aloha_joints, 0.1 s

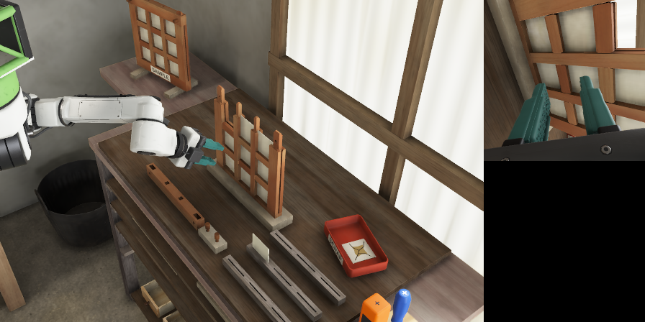R joints -53 64 98 125 -22 -63 35, 817 -151 1035, 74 -33 -59, 54 -24 81, 36. Torso joints 546. Base. Camera -140 -813 1980, 66 39 -64, 51 -86 0
[-0.926, 1.122, 1.717, 2.174, -0.381, -1.097, 0.603, 0.38, 0.546, 0.000, 0.000, 0.000]

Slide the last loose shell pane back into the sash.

[-0.804, 1.160, 1.663, 2.126, -0.559, -1.235, 0.611, 0.38, 0.546, 0.000, 0.000, 0.000]
